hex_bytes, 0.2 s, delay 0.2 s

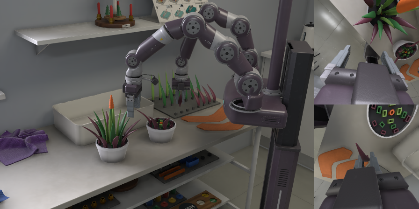R 140 746 1829, 1 100 -1, -100 1 3, 22. L -84 638 1459, 0 100 0, 20 0 98, 94. Base. Camera 922, 1 39 92, 100 -2 0

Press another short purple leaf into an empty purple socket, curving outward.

97391E7C98047FF3C7FFF800800800800800800000800800800
